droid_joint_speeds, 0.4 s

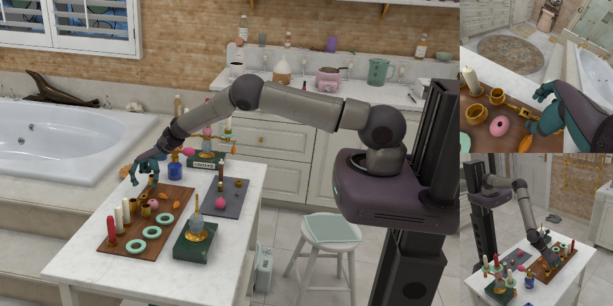R joints 8 82 -32 49 -92 -42 117, 756 -161 892, 1 26 -97, 100 -5 0, 49, tips 15 15 125, 24 79 125, 6 79 126, -10 40 66, -21 39 60. Torso joints 822. Base. Camera 311 981 1602, 12 -89 -44, -99 -15 4

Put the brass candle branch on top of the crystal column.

[0.01, 0.16, 0.04, -0.11, 0.07, 0.08, -0.05, 0.58, 0.000, 0.012, 0.000, 0.000, -0.016, 0.000, 0.000, -0.016, 0.000, 0.000, 0.000, 0.000, 0.000, 0.000, 0.000, 0.000, 0.000, 0.000, 0.000]
